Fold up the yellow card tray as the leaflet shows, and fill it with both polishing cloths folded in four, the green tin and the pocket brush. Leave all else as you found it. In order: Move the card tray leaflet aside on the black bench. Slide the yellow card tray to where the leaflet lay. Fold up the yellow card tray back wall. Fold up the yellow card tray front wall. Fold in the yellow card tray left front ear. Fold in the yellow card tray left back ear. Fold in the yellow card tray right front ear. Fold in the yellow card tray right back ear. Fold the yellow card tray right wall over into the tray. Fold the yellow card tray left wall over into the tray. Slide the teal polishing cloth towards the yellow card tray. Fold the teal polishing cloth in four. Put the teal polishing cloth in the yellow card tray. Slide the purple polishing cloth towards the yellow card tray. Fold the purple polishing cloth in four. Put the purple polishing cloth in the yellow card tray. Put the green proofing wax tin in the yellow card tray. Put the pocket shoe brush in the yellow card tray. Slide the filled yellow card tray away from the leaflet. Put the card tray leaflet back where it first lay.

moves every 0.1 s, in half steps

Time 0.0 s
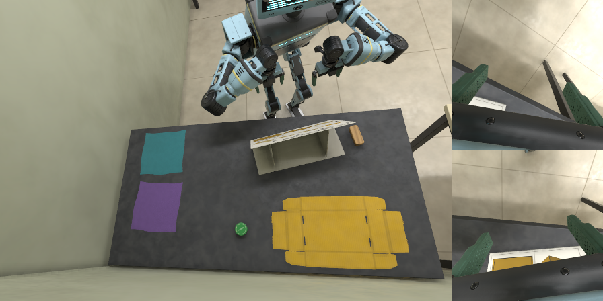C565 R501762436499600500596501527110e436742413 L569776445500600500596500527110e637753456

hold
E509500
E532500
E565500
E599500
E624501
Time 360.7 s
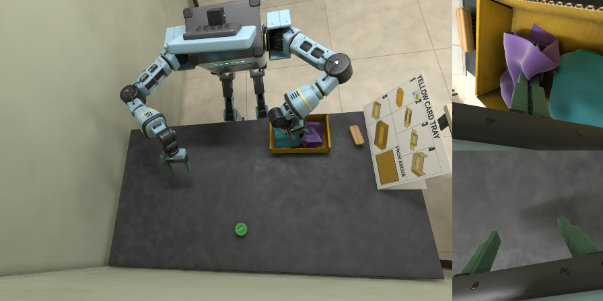C565 R382779345497588453400500506084e336733432 L538796386564576493424565508003e570724419

L474528502498500486500e455508466
L484518502
hold
hold
hold
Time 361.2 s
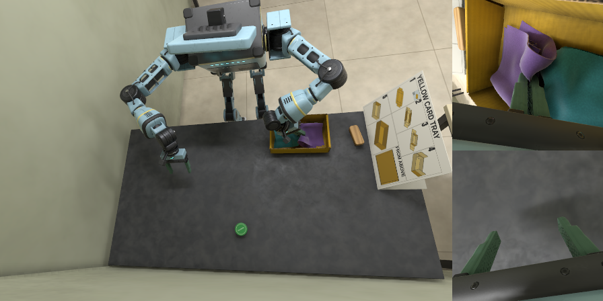C565 R382779345497588453400500506084e336734432 L536799386568573493427568508003e564725415

L494496501501500506500
L488494502502500512500
L482492501502500516500
L478492501500500516500
L478494503500500516500
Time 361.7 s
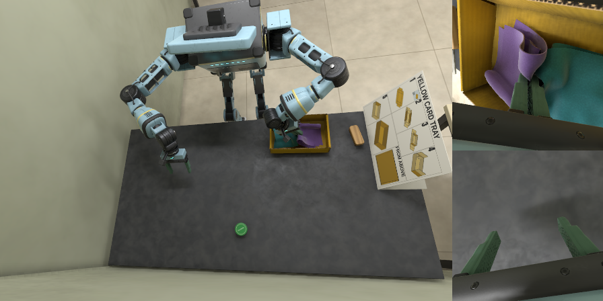C565 R382779345497588453400500506084e336734432 L531797387559581493420559508003e566725416

L478498503502500514500
L482500503501500510500
L486500500501500508500
hold
hold
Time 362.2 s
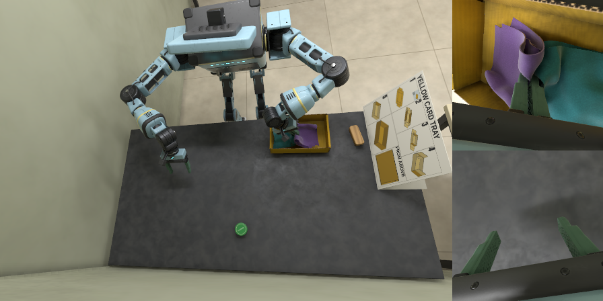C565 R382779345497588453400500506084e336734432 L528797387553585494416553509003e567725417

hold
hold
L504502499500500498500
L510504501499500496500
L516508500499500492500
L520510497499500490500
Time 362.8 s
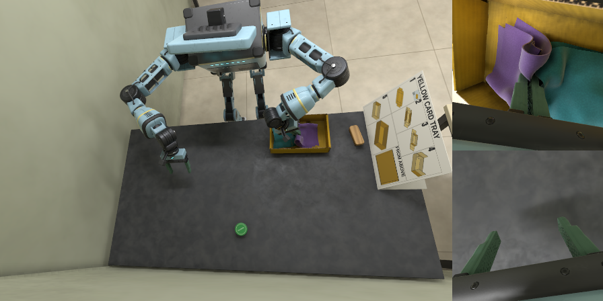C565 R382779345497588453400500506084e336734432 L530798387556583494418556508003e567725417

L520512497498500488500
L520512497498500488500
L518510497498500488500
L516508500501500490500
L512506500501500492500
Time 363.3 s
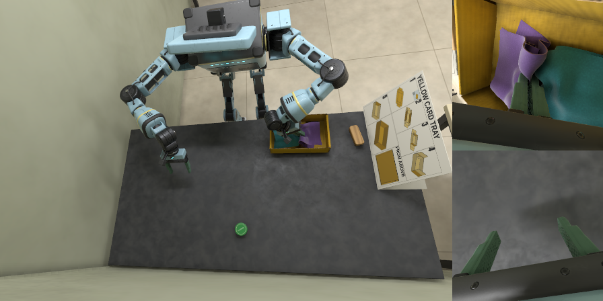C565 R382779345497588453400500506084e336734432 L535800386564577494424564508003e566727416

L510504499499500494500
hold
hold
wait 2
L500500500500500500507
L498498500500500500514
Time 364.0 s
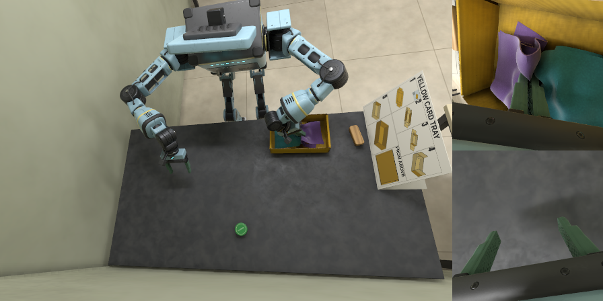C565 R382779345497588453400500506084e336734432 L536801386565575493425566508005e565727416

L498496500
L494492501
L490488501500500502500
L486482500501500504503
L480474501501500506500
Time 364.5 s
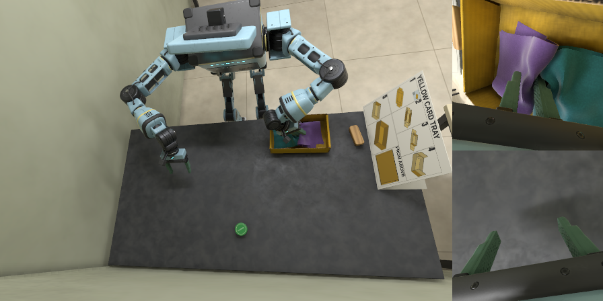C565 R382779345497588453400500506084e336734432 L534798386564576493424565508020e565726416

L476466503501500510504e501478504
L480462503502500514500e510474511
L488460502501500520503
L500460500501500524500
L512460498502500526504
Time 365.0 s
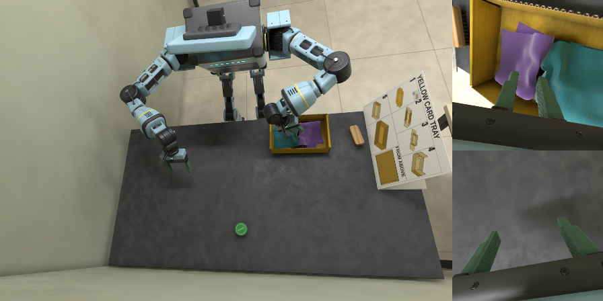C565 R382779345497588453400500506084e336734432 L530788387552585494415553509027e570721420

L516464498504502528500
L516462498504500530503
L516462500504500530500
L518462499502500528504
L516462498502500528500
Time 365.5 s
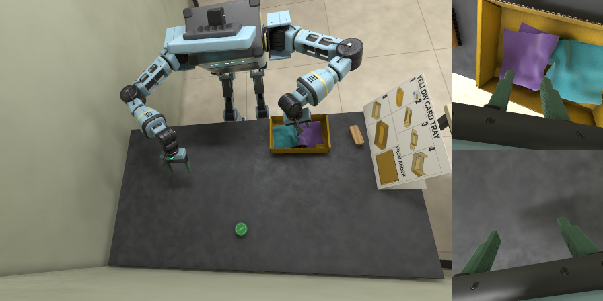C565 R382779345497588453400500506084e336734432 L534778386528596497405528510038e582720432

L516462498504500528500
L512468498503500522500
L508478499502500516500
L504488499
L502496500500500502505
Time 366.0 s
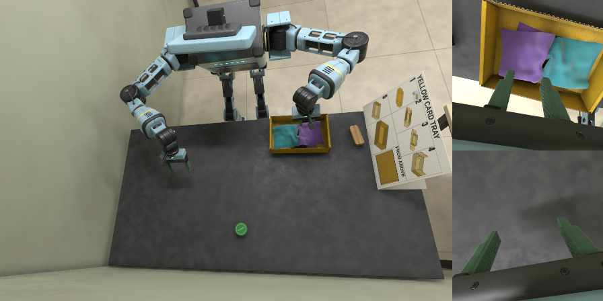C565 R382779345497588453400500506084e336734432 L537770386511599499401511511038e588721439

L500500500
L500500500500500500497
hold
hold
L505508493500500502495
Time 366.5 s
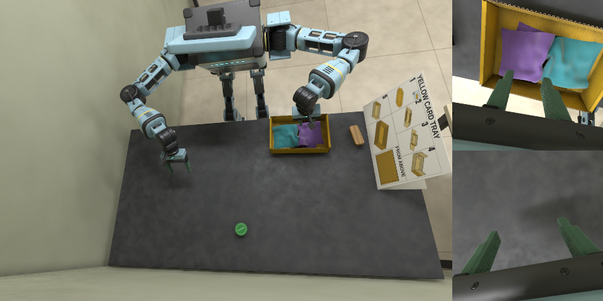C565 R382779345497588453400500506084e336734432 L537770386511599499401511511041e588721439

L510514484501500504485
L514522474501500504500
L515528465501500506490e497506494
L517530461499500506500e495502493
L519528461499500506493e497506494
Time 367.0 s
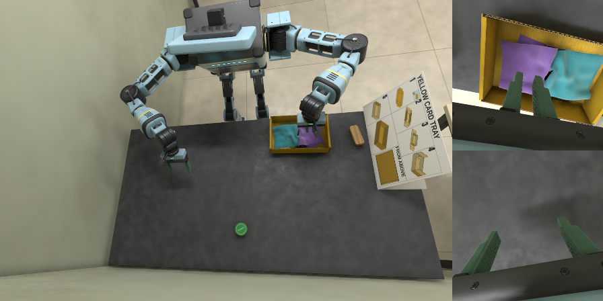C565 R382779345497588453400500506084e336734432 L541776379506600500401506511015e587722438

L519530463499500506500e494512489
L518534467501500506493
L514538472501500506500
L511542476
L508548485
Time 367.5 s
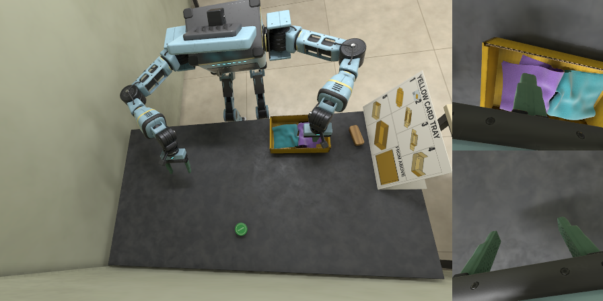C565 R382779345497588453400500506084e336734432 L545785371501600500401501511000e586726435

L505550491
L503550493
L501548496
L502540498
L500532500
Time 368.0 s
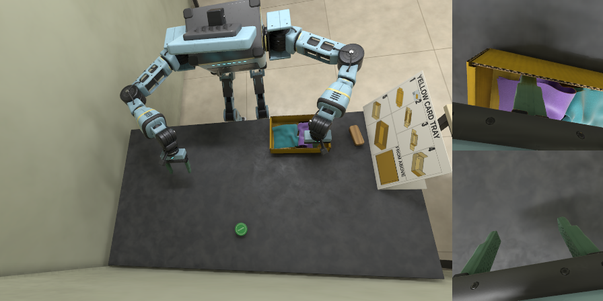C565 R382779345497588453400500506084e336734432 L546799369501600500401501511000e585731433

L500524500
L500520500
L500514500
L500512500
L500508500
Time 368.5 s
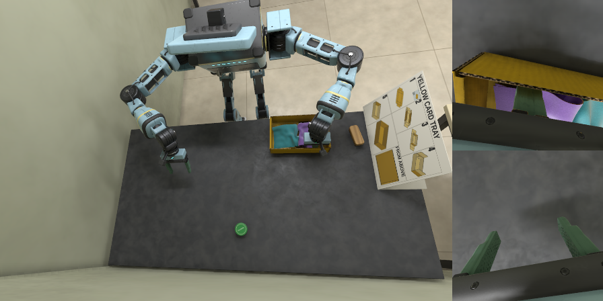C565 R382779345497588453400500506084e336734432 L546804369501600500401501511000e585733433

L500506500
hold
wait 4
L504504499
L508504499
L514504500
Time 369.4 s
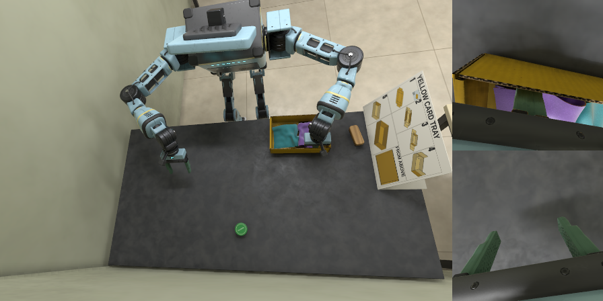C565 R382779345497588453400500506084e336734432 L546804369500600500401500511000e585733433

L518504501
L523504503
L523504503
L522504501e508496511
L520504501e505496507
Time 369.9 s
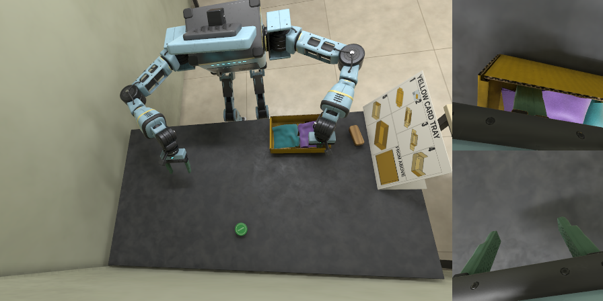C565 R382779345497588453400500506084e336734432 L551804369500600500401500511000e587733435

L518504501500500500500e505496507
L514504502e505500507
hold
hold
hold
R495500493502502500500 L504496501
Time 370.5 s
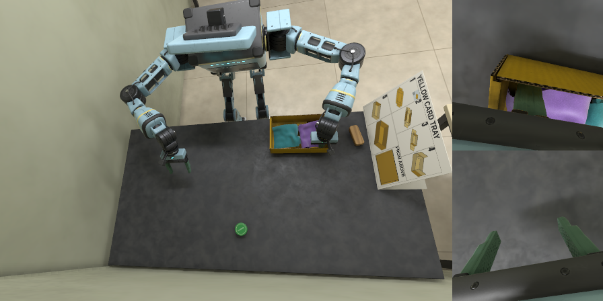C565 R382779345497588453400500506084e336734432 L553804369500600500401500511000e587733436

R492502485 L504486501
R486506476500502500500 L500478500
R482508470500504500500 L496470501500500500514
R477508469502504500500 L494458503500500500506
R479506469502504500500 L494446503500500500507
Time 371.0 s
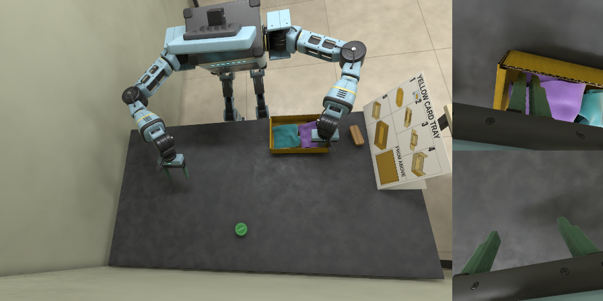C565 R378780339496589454400500509084e339734430 L553798370500600500401500511002e588731437

R479506469502504500500 L492440503
R479508469500504500500 L488442502500500500518
R479508469500504500500 L479450495500504500500
R479506467500504500500 L466458487500510500529
R481506466502504500500 L455470480502514500500e473480469
